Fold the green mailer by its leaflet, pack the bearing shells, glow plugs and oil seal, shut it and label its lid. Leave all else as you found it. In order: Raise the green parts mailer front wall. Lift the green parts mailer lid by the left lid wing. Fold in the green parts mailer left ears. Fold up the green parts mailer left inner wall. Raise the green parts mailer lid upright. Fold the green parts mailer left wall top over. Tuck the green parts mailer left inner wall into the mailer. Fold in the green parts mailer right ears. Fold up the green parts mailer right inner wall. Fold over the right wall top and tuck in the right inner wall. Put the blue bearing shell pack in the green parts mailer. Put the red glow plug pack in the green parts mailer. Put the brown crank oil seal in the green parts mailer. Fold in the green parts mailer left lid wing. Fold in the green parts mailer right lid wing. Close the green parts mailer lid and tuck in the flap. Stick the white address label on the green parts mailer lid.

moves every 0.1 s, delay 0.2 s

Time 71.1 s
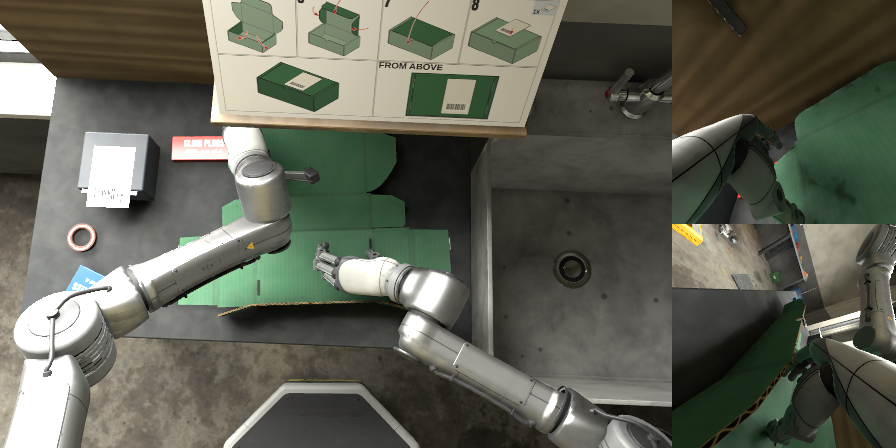C578 R508767291487583554401490491065t512510634i523591635m506593635r489594631e602708211 L462759342486599509532513406062t510502634i516396635m506453580r489456571e414691253

Rt499494500i505508500
Ri506509500
Rt499493499
L499503500497500499500
Ri506510500 L499508500491499496500
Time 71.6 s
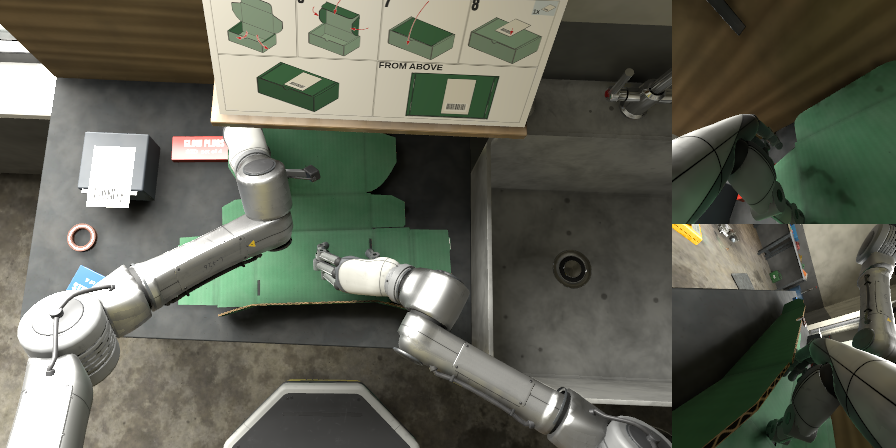C578 R508767292487583554401490492065t512511634i524591635m506593635r489594631e601708210 L462759343486599510532514406062t510502634i516396635m506453580r489456571e415691254

Rt499492500 L500511500488498495500
R500508499i507511500 L501511499488499495500
L501508497491499496500
Rt499491500 L501503496
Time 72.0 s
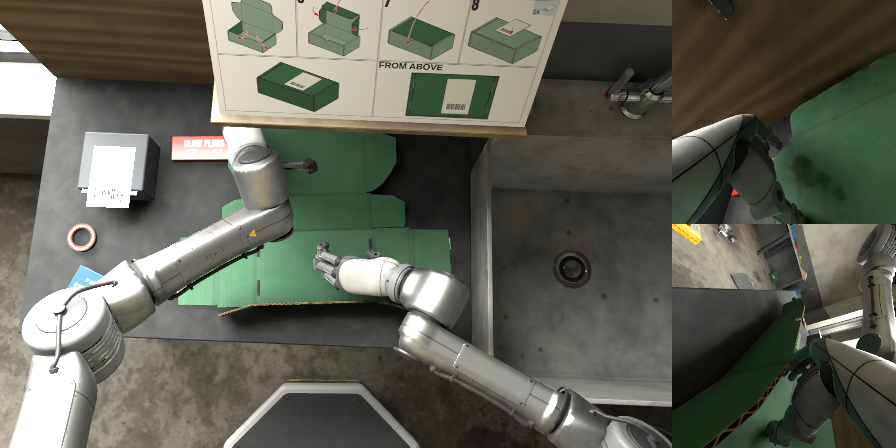C578 R508767292487583554401489492066t512510634i524591635m506593635r489594631e601708210 L462762342490599499534502406062t510502634i516396635m506453580r489456571e418690255

Ri507511500 L501500495499500500500
L501499495
L501496494502500501500
Rt499491499i506508499 L501491494506501502500
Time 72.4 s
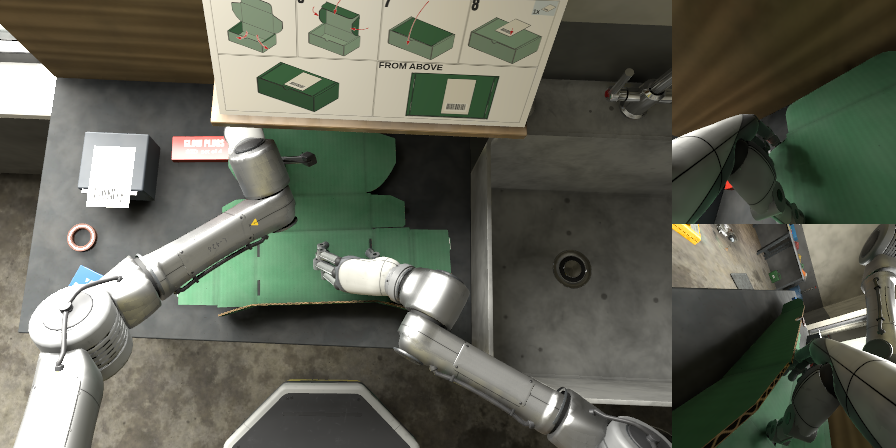C578 R508766292487583554401489492067t512510634i525593636m506593635r489594631e601708210 L463764341493599490535493406062t510502634i516395635m506453580r489456571e419690255

Rt499490499 L500486492510501504500
L499481490512501505500i500505501
Ri506507499 L499476487513502503500e479500493
L499473484512504500500i500507501
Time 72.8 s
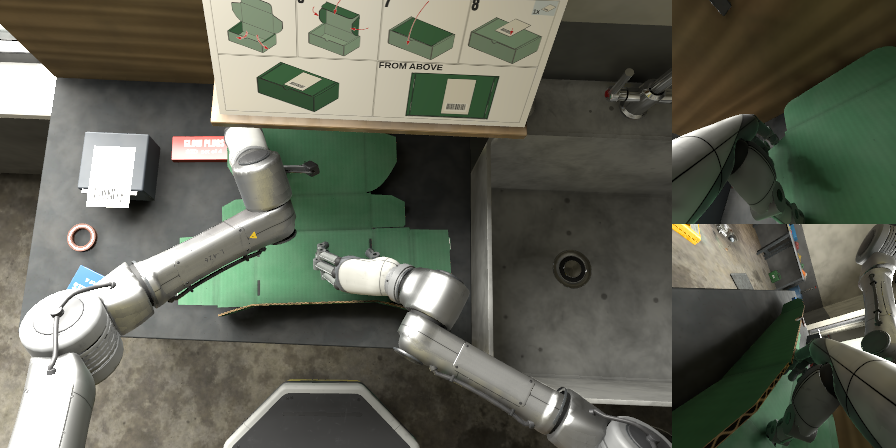C578 R508766292487583554401489492068t512510634i525595636m506593635r489594631e601708210 L463761339490599499534503406063t510502634i516392635m506453580r489456571e415691253

L498470478510506495500
Rt498490499i505506500 L498467473508507490500i501508502
L498468471506506488500e460498480
Ri505506500 L499475473504505489500i501510502e467497483
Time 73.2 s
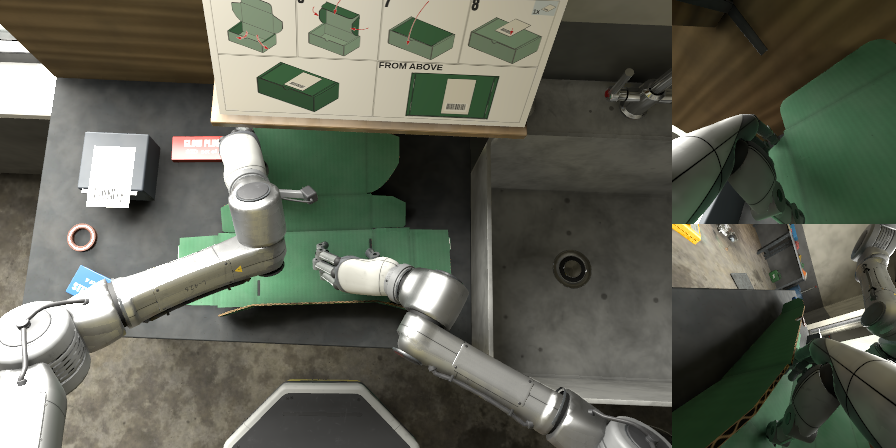C578 R508766292487583554401489492069t512509634i525595635m506593635r489594631e601708210 L463749333491598517529519406064t510502634i516392634m506453580r489456571e403691249

Ri505506500 L500482475502505490500i500510502
L500484477501505490500i500510502
L500485474501506491500i500510502
Ri505505500 L499488470501507491500i501510502
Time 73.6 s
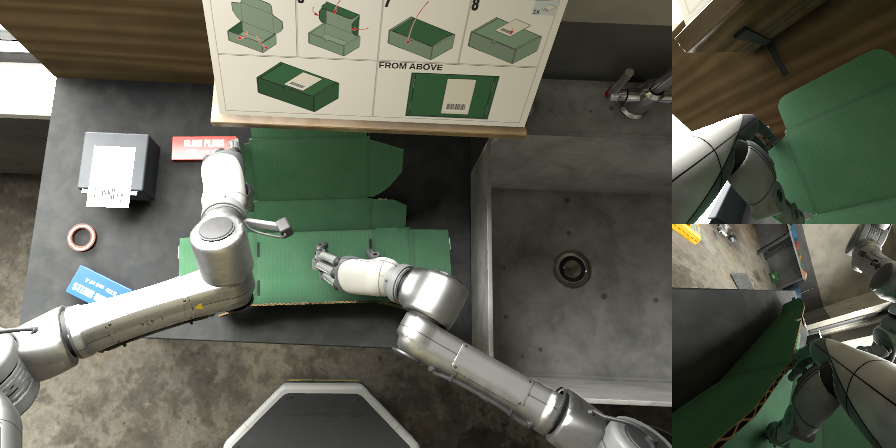C578 R508766292487583554401489492069t512508634i525594635m506593635r489594631e601708210 L463737323508597525525522406063t510502634i516393635m506453580r489456571e388690241

L499489467500507491500i501510502e474496478
L500490466500507491500i501510502e475494478
L501492466500507492500
L501496465500505492500
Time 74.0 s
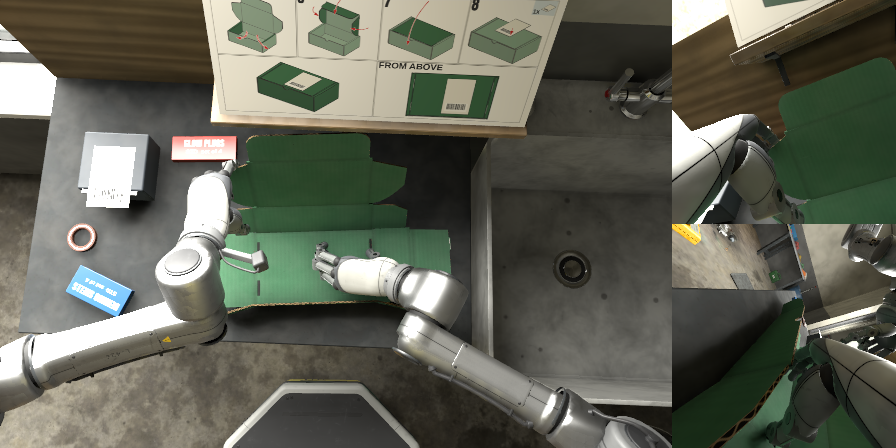C578 R508766292487583554401489492069t512508634i525594635m506593635r489594631e601708210 L462731311523594525519521404062t510502634i516396635m506453580r489456571e377690232

L502499465499503491500
Rt499492498i504505500 L502500465499503491500i501504501e486504473
L502501465499503491500e487503472
Rt499493499 L502505465500502492500i500499500e489506468
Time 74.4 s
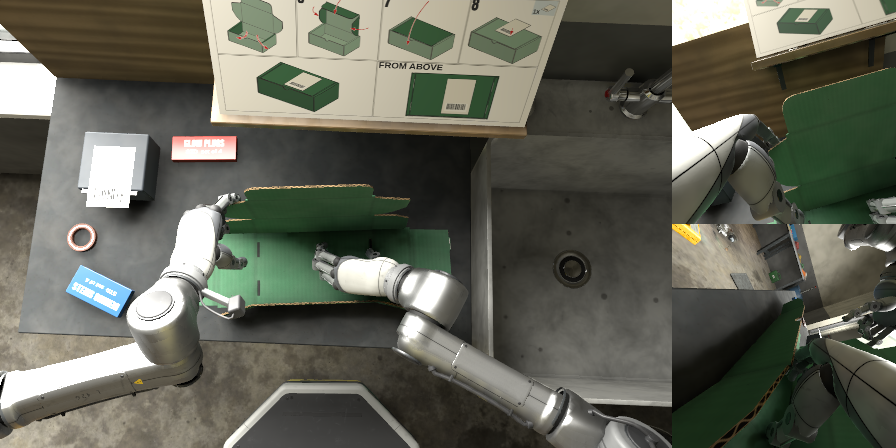C578 R508766292487583554401489492069t512508634i525594635m506593635r489594631e601708210 L463728296536590524515520403059t510502634i516401636m506453580r489456571e369690221

Rt499495499 L502507465501502492500e492509464
Rt500497499i504504500 L502508464501502491500i500499499e492509462
Ri504503501 L502507472501502493500i500499499e494506469
L501504486e497502485
